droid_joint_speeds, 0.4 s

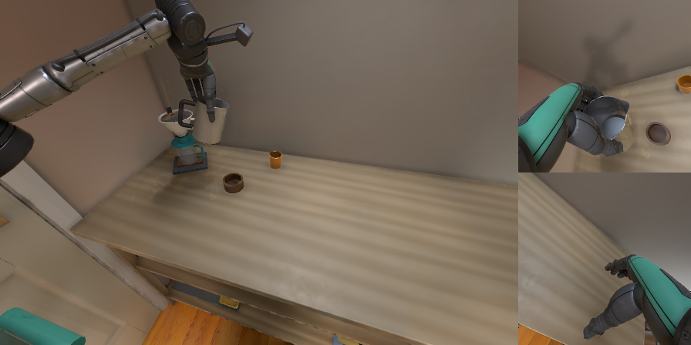R joints 54 132 -45 129 112 -43 8, 364 -432 232, 0 0 -100, 100 0 0, 96, tips 15 -12 123, 21 106 124, 4 106 125, -13 107 122, -28 104 102. L joints 108 54 -79 96 62 -94 61, 586 284 286, 0 5 -100, -91 -42 -2, 71, tips 17 -4 126, 21 -89 126, 4 -90 126, -13 -84 121, -27 -86 109. Torso joints 235. Base. Head 15 33. Camera 146 24 476, 73 23 -64, 26 -96 -4

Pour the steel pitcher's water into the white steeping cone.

[-0.01, 0.00, 0.00, 0.00, -0.01, 0.01, 0.00, 0.00, 0.000, 0.000, 0.000, 0.000, 0.000, 0.000, 0.000, 0.000, 0.000, 0.000, 0.000, 0.000, 0.000, 0.000, 0.000, -0.18, -0.29, 0.02, 0.32, -0.10, -0.09, 0.64, 0.42, 0.000, 0.000, 0.000, 0.000, 0.000, 0.000, 0.000, 0.000, 0.000, 0.000, 0.000, 0.000, 0.000, 0.000, 0.000, 0.002, 0.000, 0.000, 0.000, 0.00, 0.00]
